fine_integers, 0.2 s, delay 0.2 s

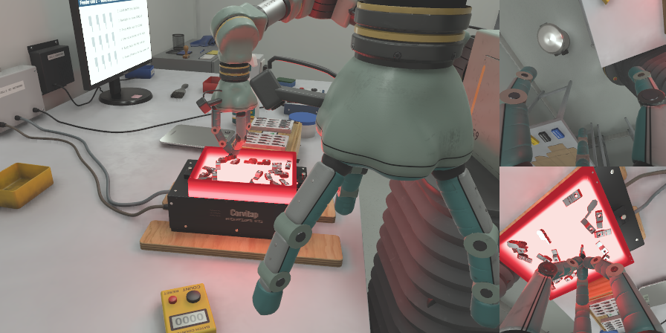R 542 -146 177, 0 0 -100, 42 -91 0, 0, tips 0 -8 146, 6 5 147, -6 3 146. L 399 390 326, 0 0 -100, 0 -100 0, 142, tips 0 82 147, 71 -41 147, -71 -41 147. Base. Camera 477 626 517, 4 -89 -45, -100 -5 2
54237,-14589,17666,30670,6789,-6,0,0,-822,14627,594,506,14701,-579,255,14587,39878,39040,32596,31404,12,-33,14210,0,8200,14657,7109,-4105,14653,-7109,-4103,14653,0,0,0

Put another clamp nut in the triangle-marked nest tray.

53290,-19527,21366,31418,-1576,-26,0,0,122,14133,-647,-352,13853,571,-342,13880,39857,39026,32611,31418,11,-32,14210,0,8202,14656,7109,-4105,14653,-7110,-4104,14653,6,5,-2
